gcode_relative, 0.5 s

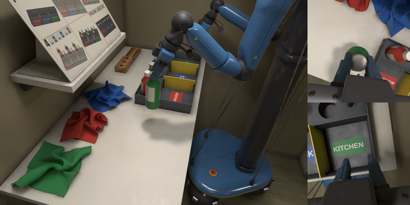R 331 -261 168, 37 0 -93, -1 -100 0, 36. L 449 341 249, 39 10 -92, 23 -97 -1, 30. Base. Camera 275 1080 704, 18 -77 -62, -97 -25 3

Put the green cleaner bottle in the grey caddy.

T2 G91 G1 X-15.2 Y-90.4 Z1.6 A-0.1 B-0.1 C-9.7 S0.5
